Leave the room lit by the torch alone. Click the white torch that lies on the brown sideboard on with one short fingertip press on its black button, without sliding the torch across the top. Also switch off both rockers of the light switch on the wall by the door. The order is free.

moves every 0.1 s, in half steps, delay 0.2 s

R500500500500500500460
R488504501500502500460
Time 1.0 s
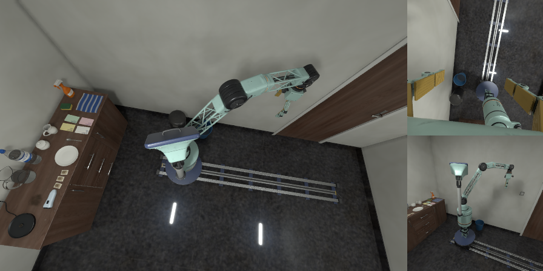C568 R668751416500600500486500401176e556671378

R468512503498504501460
R442518505497504500500
R424524508496506501460
R408526510496508501460
R402532514494508502460
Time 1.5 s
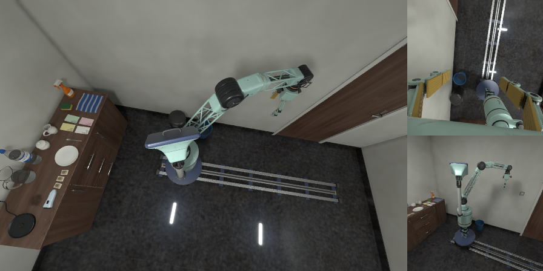C568 R656755417500600498482498402138e547667377

R396532516495508504460
R398534520495508504460
R399534521495508504460
R399532521495508504460
R399534521496508505460
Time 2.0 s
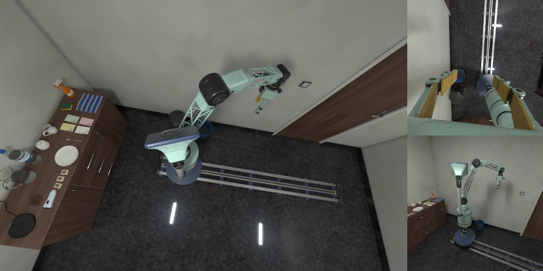C568 R632764421500600494475494403106e529660375

R398534522496508505460
R399534524496508505460
R399532524496508505460
R402534524496506505460
R399534524496506505500
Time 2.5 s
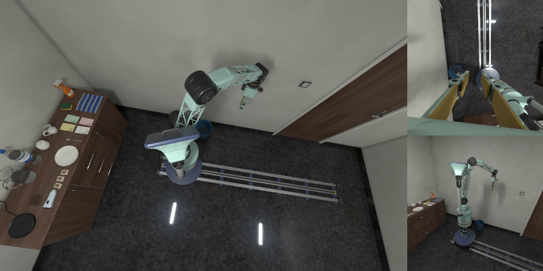C568 R601774428498599488467488406027e510655372

R399534524496506505500
R398532522499506506500
R398532522499506506500
R396532521499506506500
R396532521499506506500
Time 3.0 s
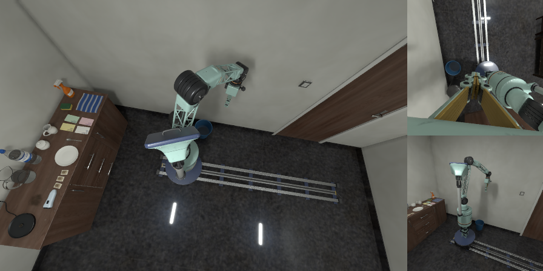C568 R573784434497599484462484409000e500653370

R398532520499506506500
R397530518499506506500
R396532516499506506500
R395530515499506506500
R396530513
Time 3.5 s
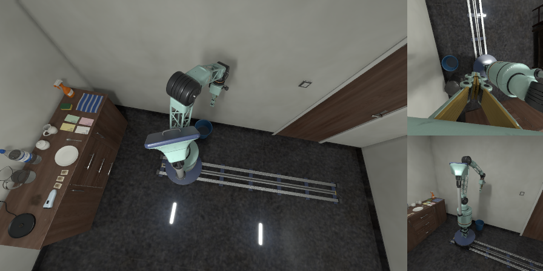C568 R544793439497598481458481411000e492653367

R395528512502504506500
R394528507500506507500
R391528507500506507500
R393528506
R392526501502504506500
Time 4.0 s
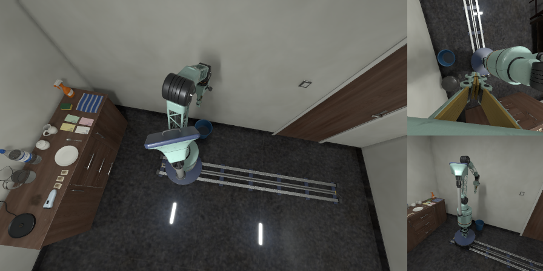C568 R515801441497598479454480413000e487652366

R394526500502506506500
R393526499
R393524496501504509500
R392522494501506509500
R395522492
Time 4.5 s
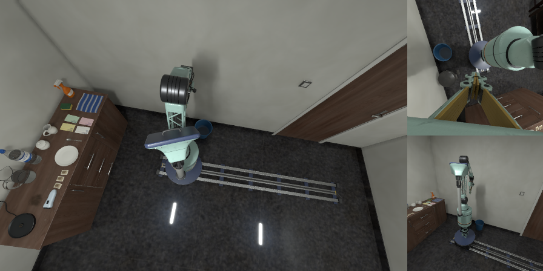C568 R486809440498598480452481415000e483652365

R396522489501504509500
R397520488503504508500
R398520485503506508500
R401518483
R404518483500504507500
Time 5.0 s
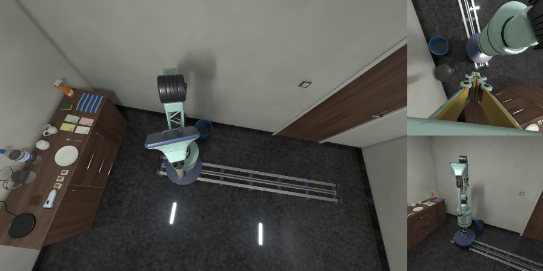C568 R460814437498598481449483416000e480652366

R402518480500504507500
R402516480501504509500
R402516477501506509500
R402516474
R402516474500504507500
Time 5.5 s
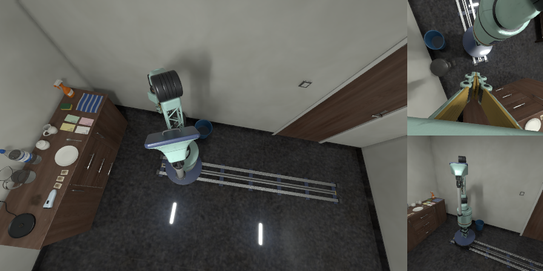C568 R434819431497599483446485417000e475653370

R400514471502506506500
R396516469503506508500
R395516467501504509500
R394516466500506507500
R394516466500506507500
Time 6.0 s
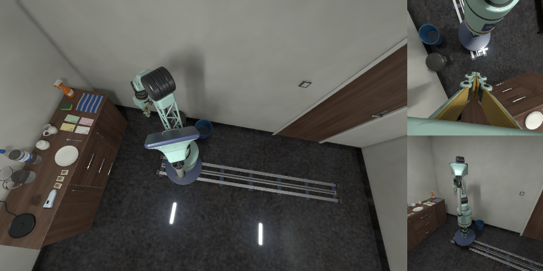C568 R404825421497599488443488419000e463654374

R394514463500506507500
R396514462501508509500
R393514461501508509500
R395516460500508507500
R400514464500506507500
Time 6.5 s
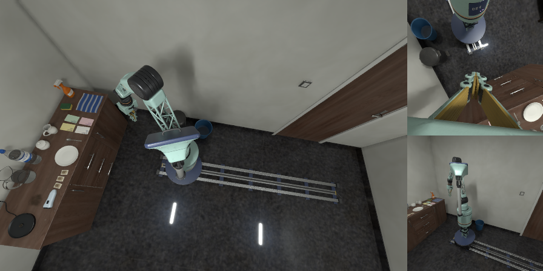C568 R377829411495600492438491422000e447657375

R409514467500506507500
R424510471500506507500
R436510477500506507500
R454506484
R467504492499504506500
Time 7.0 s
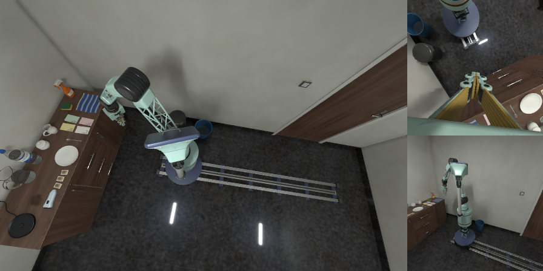C568 R355832402494600495433492426000e433661374

R480500497
R493500497
hold
hold
hold
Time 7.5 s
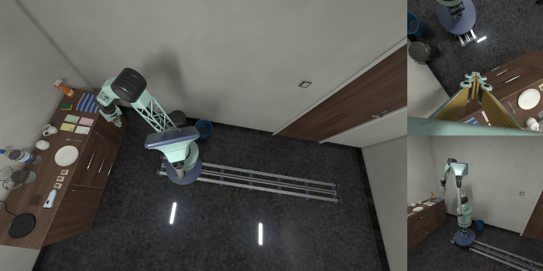C568 R350833400492600495432491427000e431662374

B505500506
B516500521
B531500539
B542499553
B548496560
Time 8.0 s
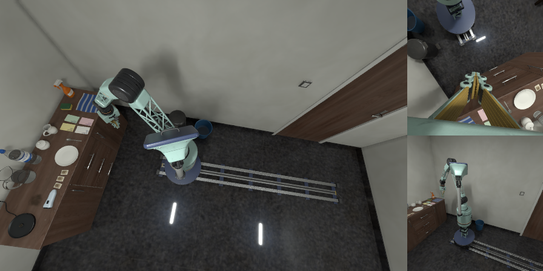C568 R341833393491599494437490423000e423662371

B549494562
B545494557
B535493545
B521494529
B508498511
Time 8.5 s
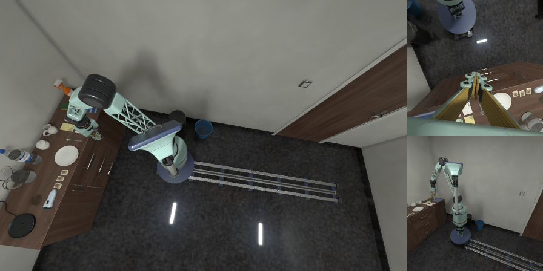C568 R311833365494600494455492411000e396662361

hold
hold
hold
hold
hold
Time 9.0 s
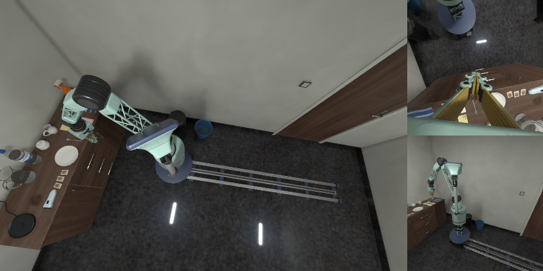C568 R309833362493599492456490411000e394662361

hold
R487506485
R471510467502498499500
R454518450
R444520439502498499500
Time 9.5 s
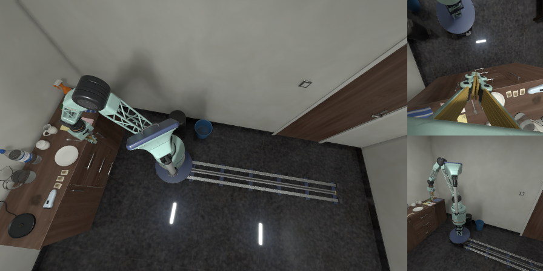C568 R306834359494600493457491410000e391663359

R434522427502498499500
R430524420500496500500
R427524420500496500500
R428522421
R429524418498498501500
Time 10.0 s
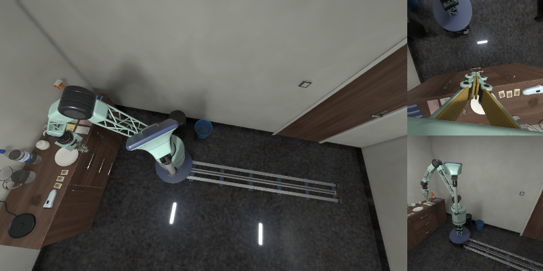C568 R288840339497600496459495409000e373671349

R430524420498496501500
R427526420
R429526418500498503500
R428528421500498503500
R430530420
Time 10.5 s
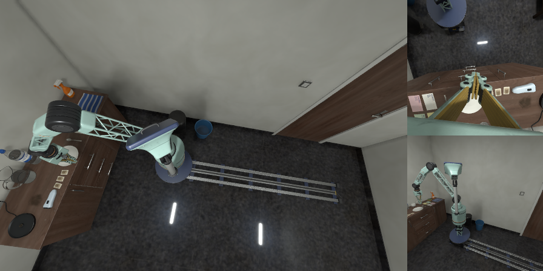C568 R269847317499600497461497408000e355683336

R429530423498498504500
R429532423500496503500
R428534421
R429538423498498504500
R432540423498498504500
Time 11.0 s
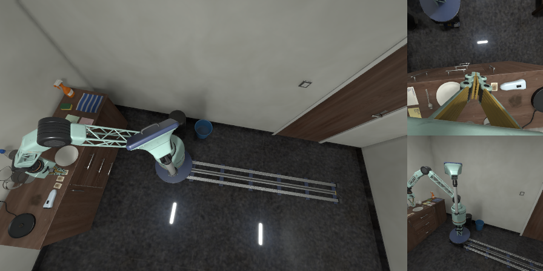C568 R249855295500600499463499407000e339699323

R430542424500498503500
R430544424500498503500
R432544426498498504500
R433546425
R433550425498498504500
